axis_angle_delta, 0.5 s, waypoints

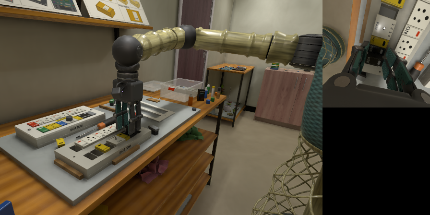R 786 -191 867, 0 0 -100, 68 -73 0, 41. Base. Camera 841 389 1138, -26 -91 -34, -97 25 5

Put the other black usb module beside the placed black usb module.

position: 0.0 0.0 -0.8; rotation: 0.57 0.74 0.35 0.1; gripper: 3.1
